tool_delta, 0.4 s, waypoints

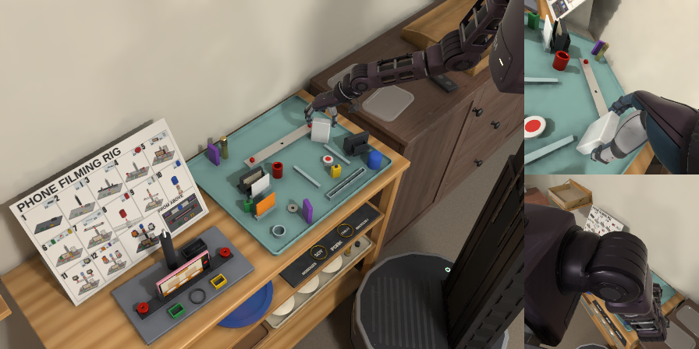R 170 1100 1154, 0 100 -1, -97 0 24, 61, tips 13 2 105, 20 76 106, 5 75 105, -8 34 55, -17 33 50. Base. Camera 1184, -1 76 65, 100 1 0

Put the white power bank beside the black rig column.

R500500500500500500490t499505500i500493500m500496500r500500499l500500499 B500500500
